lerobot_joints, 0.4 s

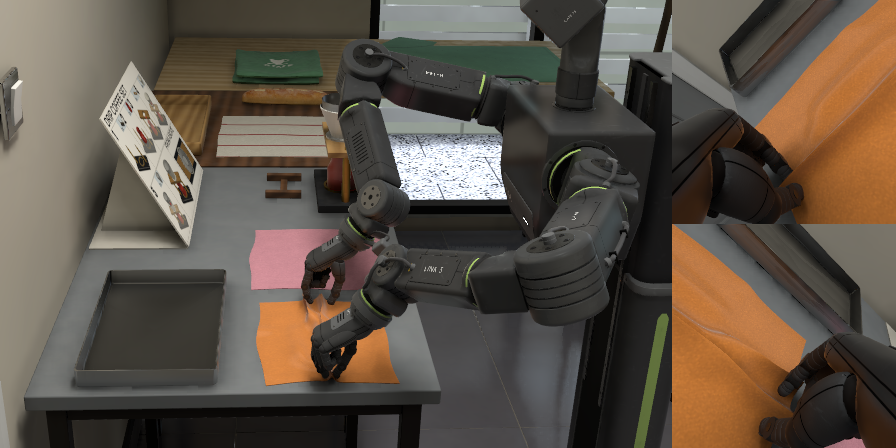R joints 105 11 -123 116 -128 71 -59, 454 8 13, 0 0 -100, 100 -5 0, 10, tips 13 27 105, 13 63 106, 5 36 62, -8 34 56, -18 33 50. L joints 103 68 -125 130 39 -55 79, 455 241 12, 0 0 -100, -100 5 0, 0, tips 14 -35 103, 14 -50 104, 6 -38 52, -8 -36 47, -18 -35 43. Torso joints 624. Base. Camera 560 1443 795, -8 -91 -41, -100 8 2
{"right_j1.pos": 105.3, "right_j2.pos": 11.2, "right_j3.pos": -123.2, "right_j4.pos": 116.2, "right_j5.pos": -127.5, "right_j6.pos": 71.0, "right_j7.pos": -59.3, "right_grip.pos": 12, "right_thumb_x.pos": 13.0, "right_thumb_y.pos": 27.0, "right_thumb_z.pos": 105.0, "right_index_x.pos": 12.6, "right_index_y.pos": 62.7, "right_index_z.pos": 105.5, "right_middle_x.pos": 5.4, "right_middle_y.pos": 36.3, "right_middle_z.pos": 61.9, "right_ring_x.pos": -8.2, "right_ring_y.pos": 33.6, "right_ring_z.pos": 55.7, "right_little_x.pos": -18.0, "right_little_y.pos": 33.2, "right_little_z.pos": 50.2, "left_j1.pos": 102.7, "left_j2.pos": 67.6, "left_j3.pos": -125.0, "left_j4.pos": 129.8, "left_j5.pos": 39.3, "left_j6.pos": -55.4, "left_j7.pos": 78.9, "left_grip.pos": 0, "left_thumb_x.pos": 13.8, "left_thumb_y.pos": -34.8, "left_thumb_z.pos": 102.5, "left_index_x.pos": 13.8, "left_index_y.pos": -49.8, "left_index_z.pos": 103.6, "left_middle_x.pos": 5.7, "left_middle_y.pos": -37.8, "left_middle_z.pos": 52.5, "left_ring_x.pos": -8.2, "left_ring_y.pos": -35.9, "left_ring_z.pos": 47.1, "left_little_x.pos": -18.1, "left_little_y.pos": -34.9, "left_little_z.pos": 42.6, "t1.pos": 624.4, "forward.pos": 0.0, "left.pos": 0.0, "turn_left.pos": 0.0}

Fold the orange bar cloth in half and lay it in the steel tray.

{"right_j1.pos": 104.6, "right_j2.pos": 11.0, "right_j3.pos": -123.6, "right_j4.pos": 115.9, "right_j5.pos": -128.2, "right_j6.pos": 71.0, "right_j7.pos": -59.0, "right_grip.pos": 8, "right_thumb_x.pos": 12.5, "right_thumb_y.pos": 27.9, "right_thumb_z.pos": 104.9, "right_index_x.pos": 12.5, "right_index_y.pos": 55.9, "right_index_z.pos": 105.4, "right_middle_x.pos": 5.4, "right_middle_y.pos": 36.4, "right_middle_z.pos": 62.1, "right_ring_x.pos": -8.3, "right_ring_y.pos": 33.5, "right_ring_z.pos": 55.9, "right_little_x.pos": -17.8, "right_little_y.pos": 33.1, "right_little_z.pos": 49.4, "left_j1.pos": 102.6, "left_j2.pos": 67.5, "left_j3.pos": -125.0, "left_j4.pos": 129.8, "left_j5.pos": 39.2, "left_j6.pos": -55.4, "left_j7.pos": 79.0, "left_grip.pos": 1, "left_thumb_x.pos": 13.9, "left_thumb_y.pos": -41.3, "left_thumb_z.pos": 100.5, "left_index_x.pos": 14.3, "left_index_y.pos": -45.3, "left_index_z.pos": 101.8, "left_middle_x.pos": 5.7, "left_middle_y.pos": -37.4, "left_middle_z.pos": 52.9, "left_ring_x.pos": -8.3, "left_ring_y.pos": -36.1, "left_ring_z.pos": 47.0, "left_little_x.pos": -17.5, "left_little_y.pos": -34.1, "left_little_z.pos": 43.2, "t1.pos": 624.3, "forward.pos": 0.0, "left.pos": 0.1, "turn_left.pos": 0.0}
